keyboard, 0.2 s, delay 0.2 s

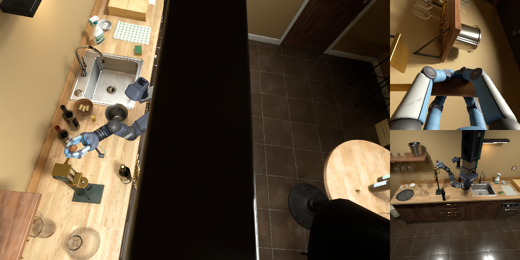R -387 1117 379, -67 -24 -70, -21 -85 49, 3, tips 0 -11 143, 7 -2 141, 0 7 141, -6 -1 141. Base. Camera 1793, 16 89 43, 98 -18 0

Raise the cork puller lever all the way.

> a32 r3 w2 k1 l7 x3 middle 0 -1 -1 ring 0 0 -1
